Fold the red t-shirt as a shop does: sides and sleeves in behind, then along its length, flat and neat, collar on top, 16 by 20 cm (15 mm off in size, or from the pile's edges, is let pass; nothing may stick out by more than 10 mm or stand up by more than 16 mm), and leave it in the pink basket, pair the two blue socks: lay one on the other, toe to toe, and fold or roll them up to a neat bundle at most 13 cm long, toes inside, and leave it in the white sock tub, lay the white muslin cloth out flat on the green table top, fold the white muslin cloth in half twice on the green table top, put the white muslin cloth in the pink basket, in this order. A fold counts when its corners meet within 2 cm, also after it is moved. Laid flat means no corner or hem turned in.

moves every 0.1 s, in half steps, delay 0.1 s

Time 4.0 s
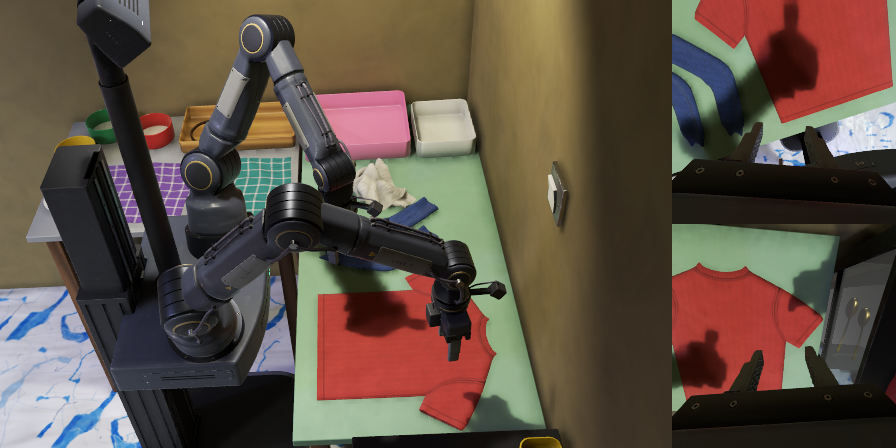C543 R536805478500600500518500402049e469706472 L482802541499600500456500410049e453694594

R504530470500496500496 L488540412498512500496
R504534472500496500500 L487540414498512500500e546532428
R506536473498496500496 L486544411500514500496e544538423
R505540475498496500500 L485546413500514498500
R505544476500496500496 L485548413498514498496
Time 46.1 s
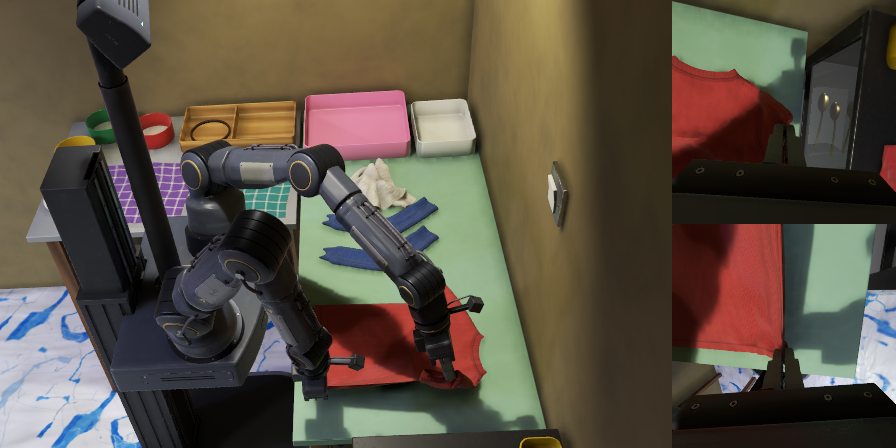C543 R468835478500596527502527404003e454702451 L536818469525594478500478403003e473737539

R498520481506500499500 L498532469493502496500
R497516485 L499526475495500497500
R498510491504500501500 L497520483496500497500
R498504498 L498510491
L498502498498500500500
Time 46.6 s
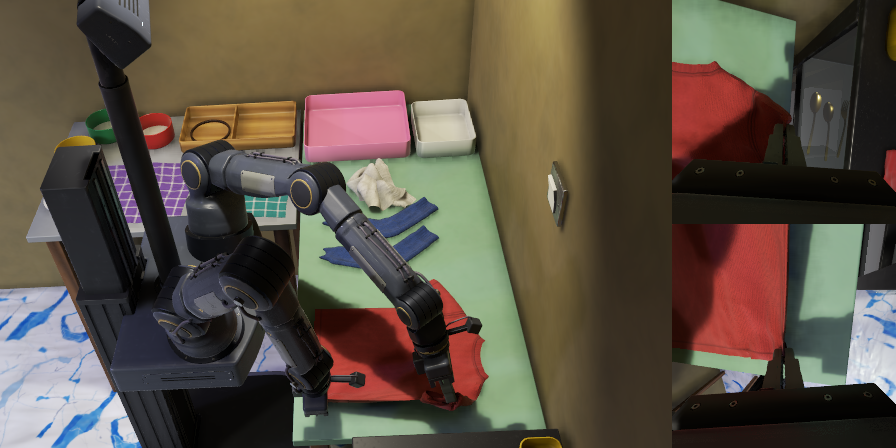C543 R468839474500595531502531405003e454707444 L536825463527593475498474403003e473744535

hold
L499498504
hold
hold
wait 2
R497496504494500499500 L498490510500500502500
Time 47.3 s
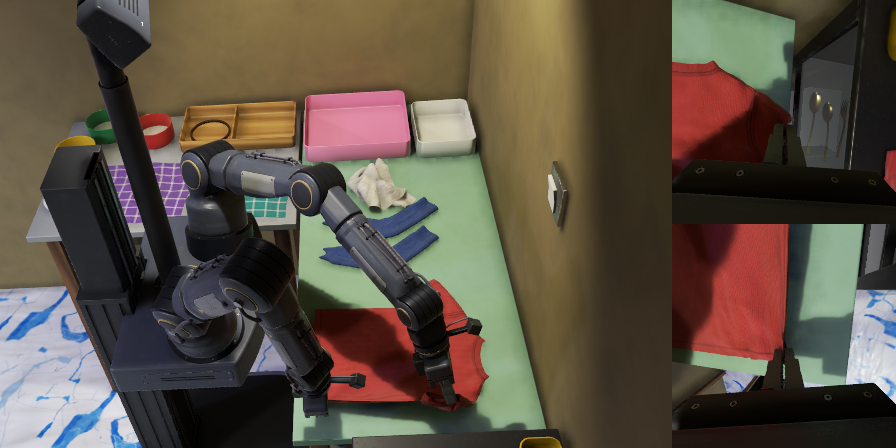C543 R468839474500595531502531405003e454707444 L536825463527593474499474404003e473744535

R497492505490500500500 L496482518497502505500
R496488511484500501500 L498474530496502509500
R497486516477500501500 L497472536496502511500
R496484518471500500500 L497476544494502511500
R496486520469498500500 L496484548494504511500
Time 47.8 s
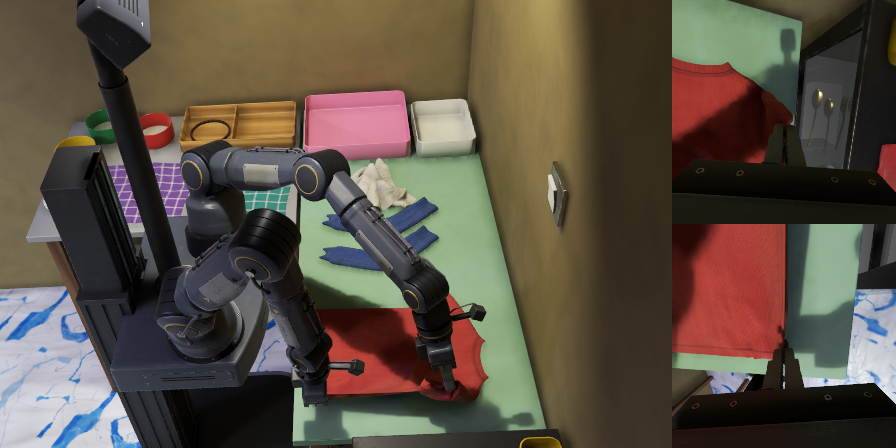C543 R468837477499599516502516401003e458701461 L536820470519594471499470404003e476737543

R495488524467498499500 L497490555492504511500
R497488524465500499500 L495494556492502511500e526482564
R497490524464500499500 L495496556490502508500
R497494526464500499500 L497498556488502508500
R497498524465498499500 L497506555487502505500
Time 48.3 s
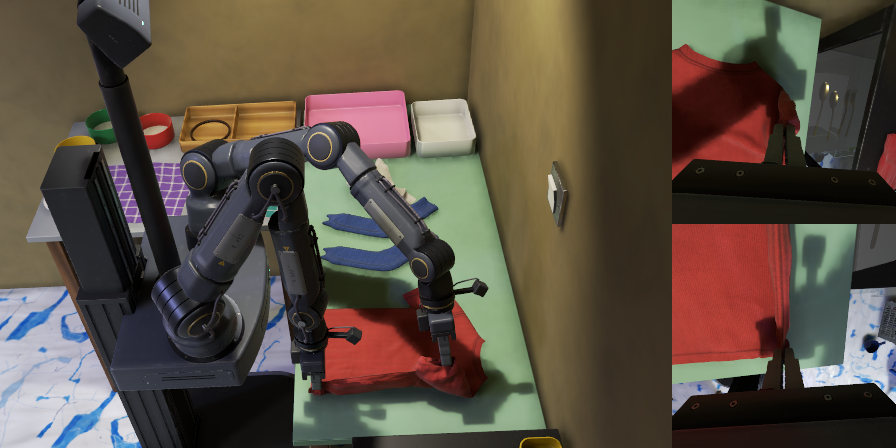C543 R467834482500599485502485401003e459699504 L535819484511592463500463407003e482732560

R499500524467498499500 L497514555485502505500
R498500522467500499500e437556659 L496520550483502505500
R498502522467500499500e426568652 L496524550481502504500
R498502520468498497500 L497528546481502504500
R498504518469498500500 L497530542483502505500
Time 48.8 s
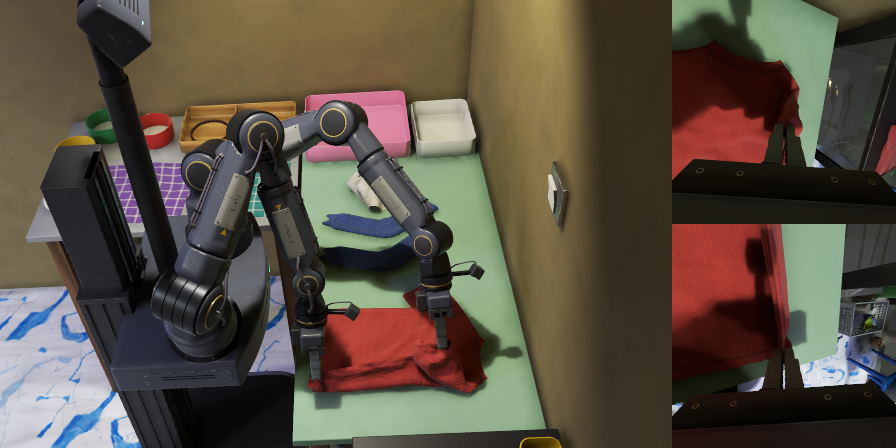C543 R467835488501590457502457410003e442714543 L535824497506586449500449414003e487734579

R497506516469500500500 L496534538483502505500
R497506514472500498500 L495536536483502505500
R496504509482500498500 L497538532483500505500
R497502504 L499536526483500503500
L499522514
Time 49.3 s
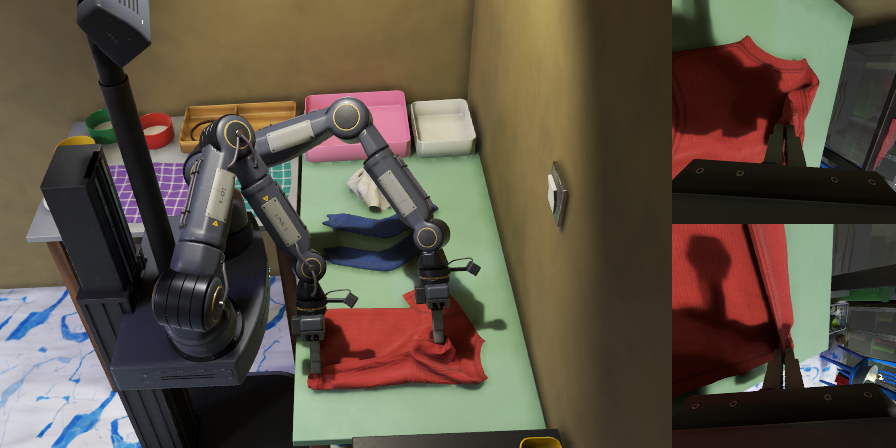C543 R467836491502580440501440420003e428729559 L534834506503577436501436423003e491746595

hold
L498498500500500500500
hold
hold
hold
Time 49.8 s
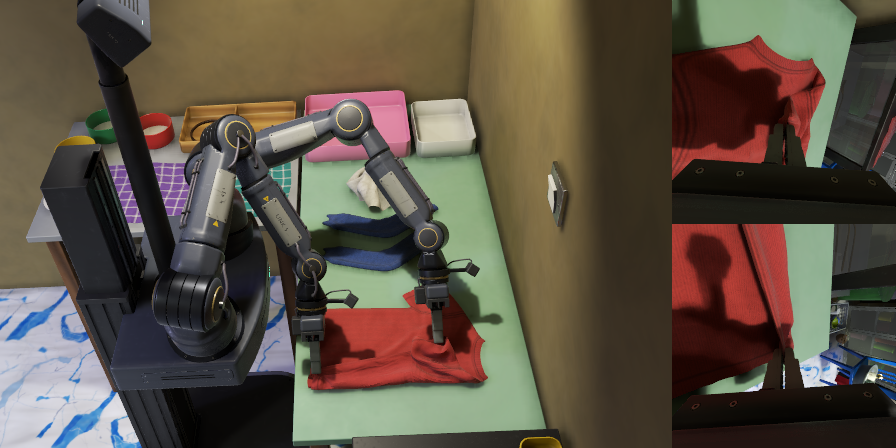C543 R467836491502581441502441419003e428729559 L534835507502576435501435424003e491748596

L498500498
R498500500498500500500 L499500496
hold
hold
hold
